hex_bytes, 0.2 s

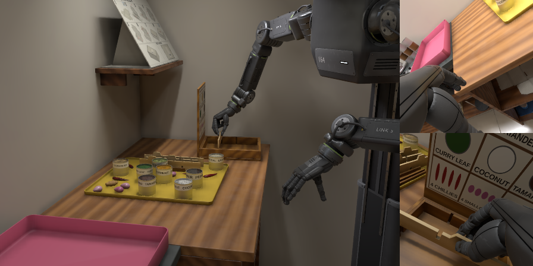R 88 438 1767, -5 95 -32, -98 0 17, 0, tips 12 32 104, 20 44 105, 4 45 104, -8 35 49, -17 32 48. L 267 419 1010, 0 100 -1, 100 0 7, 81, tips 13 10 103, 18 -89 104, 3 -90 105, -11 -90 102, -24 -88 86. Base. Camera 521, 0 24 97, 100 0 0

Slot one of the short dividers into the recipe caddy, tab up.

7FE8058167FB7D87FDFFF800800800800800800800800800800800800800800800800800800800800800000800800800800800800800800800800800800800800800800800800
